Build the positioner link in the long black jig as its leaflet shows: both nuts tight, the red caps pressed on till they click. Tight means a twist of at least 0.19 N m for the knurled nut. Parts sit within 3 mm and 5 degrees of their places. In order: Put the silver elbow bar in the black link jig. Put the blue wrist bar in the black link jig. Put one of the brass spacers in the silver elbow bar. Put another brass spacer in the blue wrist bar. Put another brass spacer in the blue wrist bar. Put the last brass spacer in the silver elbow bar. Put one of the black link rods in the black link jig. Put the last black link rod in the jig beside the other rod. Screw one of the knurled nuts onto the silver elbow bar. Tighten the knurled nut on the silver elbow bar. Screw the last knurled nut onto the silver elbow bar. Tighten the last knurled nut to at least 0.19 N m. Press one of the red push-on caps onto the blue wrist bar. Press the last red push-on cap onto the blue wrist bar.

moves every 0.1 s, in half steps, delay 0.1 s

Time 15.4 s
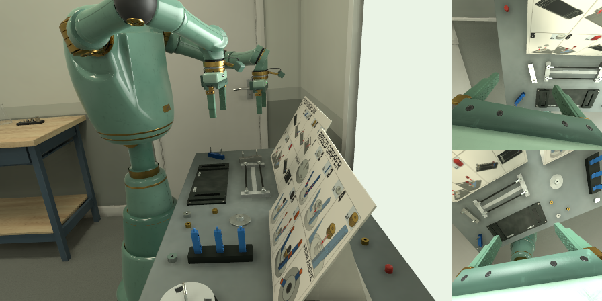C520 R489558499499600500475500403110e451480442 L532576577500600500474500403110e493524638

hold
R500506500 L500504500e503498503
R500520500e503520499 L500520500e509498505
R500536500e503534499 L498536499e511508506
R500546500e505542498 L500546500e511518506
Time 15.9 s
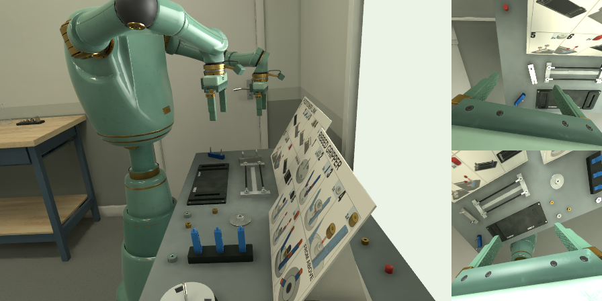C520 R489561499499600500475500403110e451482442 L532580577500600500474500403110e494524639

R498546499e505544498 L500548500e511522506
R498542499e503544497 L499544502e511524506
R499534502e503540497 L497534501e511522506
R499520502e501528496 L498516499e511512506
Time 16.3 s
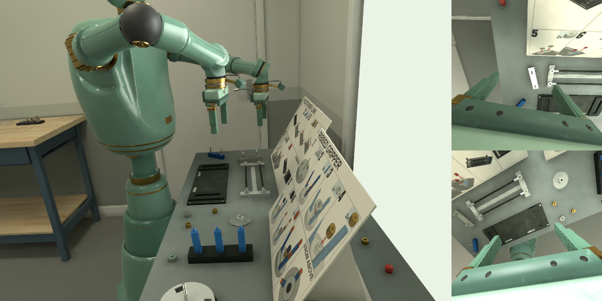C520 R489572499499600500475500403110e452491441 L532590577500600500474500403110e496529640

Le506500502
R498498499
hold
hold
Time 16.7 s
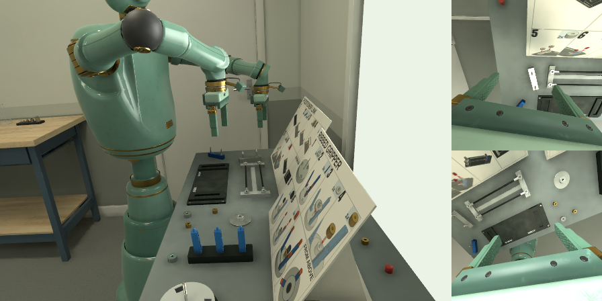C520 R489573499499600500475500403110e452494441 L532591577500600500474500403110e498530641

hold
B499497503
B498490510
B495479520
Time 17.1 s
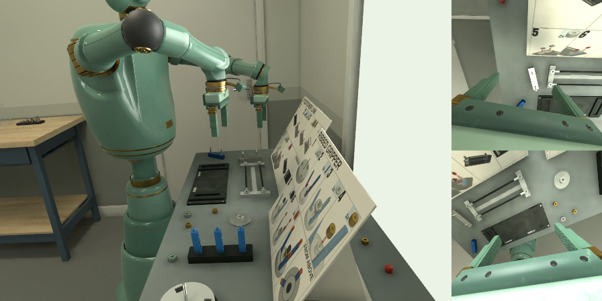C520 R489573499499600500475500403110e452495441 L532592577500600500475500403110e497530640

B493469530
B492463537
B492460540
B492459540
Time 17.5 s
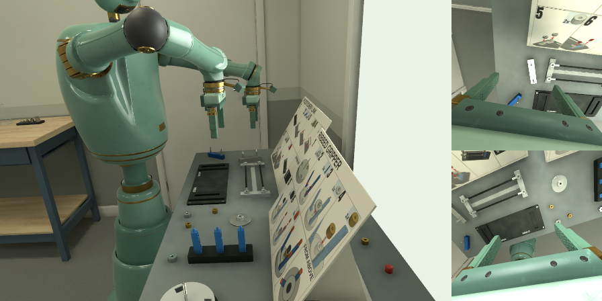C520 R487573494499600500485500401110e456495434 L522591576500600500484500401110e484530637

B492463537
B493470530
B495479520
B498489510
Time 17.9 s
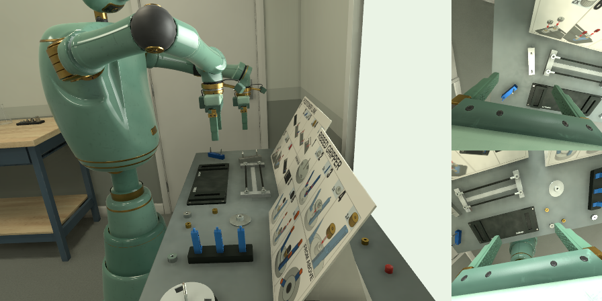C520 R486573489499600500495500400110e462495426 L513591574500600500495500400110e467530630

hold
hold
hold
hold
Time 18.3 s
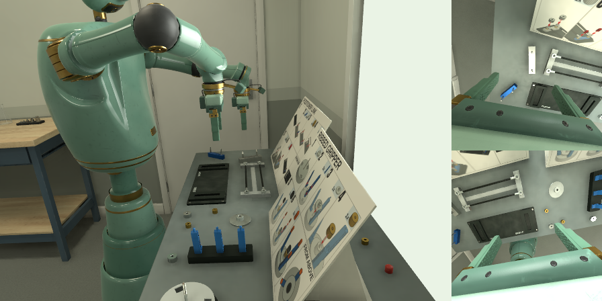C520 R487573489499600500496500400110e463495424 L513592574500600500496500400110e465530629

hold
hold
hold
hold
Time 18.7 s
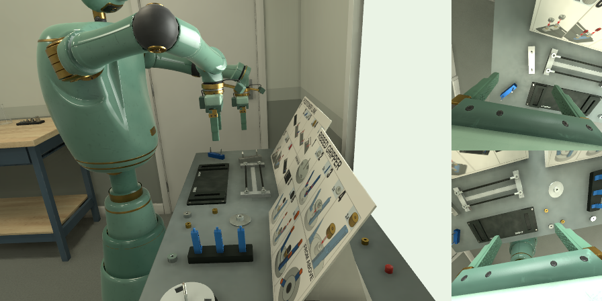C520 R487573488499600500496500400110e463495424 L513591574500600500495500400110e465530629

hold
L501512496500494500500
L505530493500486500460
L511554489500478500460
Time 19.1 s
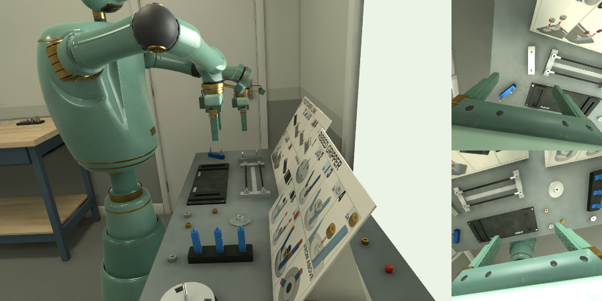C520 R487573488499600500496500400110e463495424 L513593574499600500499500400110e465530628

L514572486500472500460
L511578487501474498466
L508572490501480498500
L504552495501488498500
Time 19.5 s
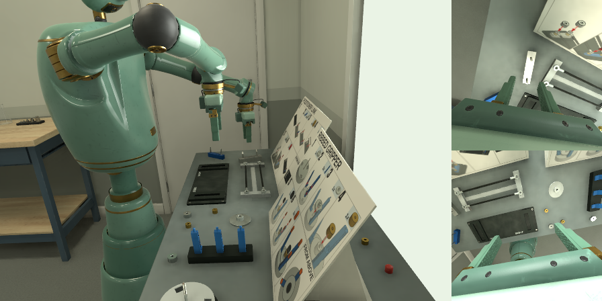C520 R487573488499600500496500400110e463495424 L515609571499600500517501402047e466537622

L501530498
L498512499
L498504499
hold
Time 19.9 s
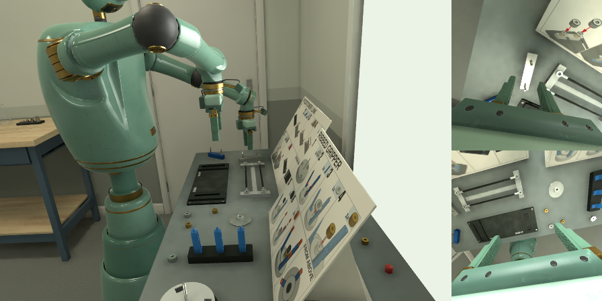C520 R487573489499600500496500400110e463495424 L516615570500600501521501402047e465541619

hold
L500498500
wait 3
L503506499
L506516500500498500500
L506530500
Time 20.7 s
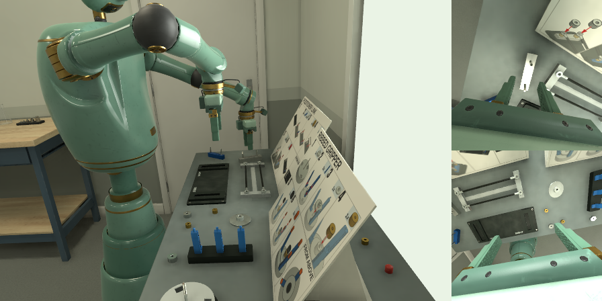C520 R487573489499600500496500400110e463495424 L516615570500600500521500402047e465542619

L506538500500498500500
L504540500
L500538500
L497530501
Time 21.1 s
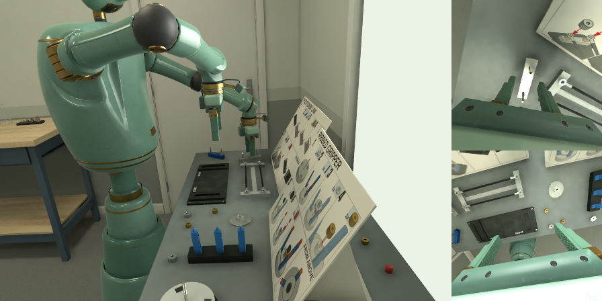C520 R487573489499600500496500400110e463495424 L518623570499600500522500403047e465545615

L498518499
L500508500
L500502500
hold
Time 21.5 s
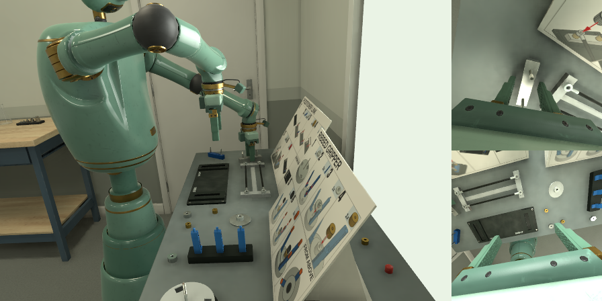C520 R487573489499600500496500400110e463495424 L517628570500600500522501403047e465548613

L500498500498500499460
L500498500500500500460
L497500501500500500460
L498500499500500500477
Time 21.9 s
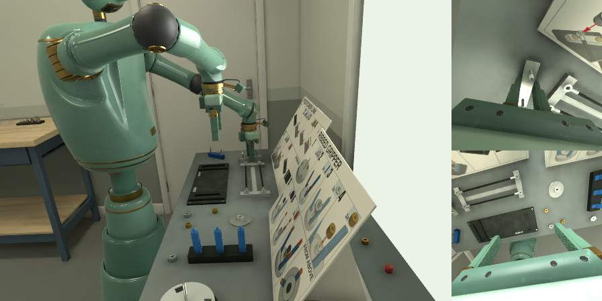C520 R487573489499600500496500400110e463495424 L517628570500600500522500403024e465548613

hold
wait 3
L500488500
L497474501
L489458500500502500500
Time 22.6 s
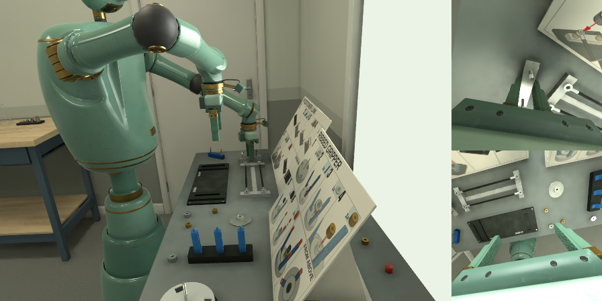C520 R487573489499600500496500400110e463495424 L517627570500600500522500402024e465547614

L474450501500504500500
L449456500500508500500
L422470496500514500500
L402484487499518502500
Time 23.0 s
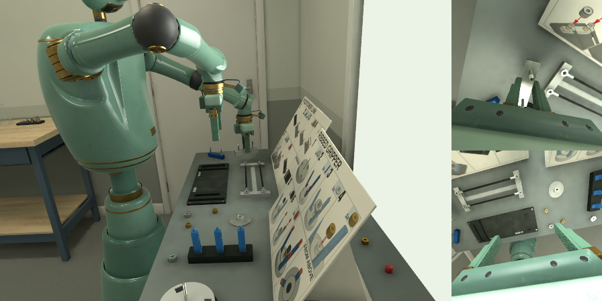C520 R487573488499600500496500400110e463495424 L511618570500600500519500402024e463543622

L395492473501520503500
L395496454501520503500
L403498440499518502500
L421504443499516502500
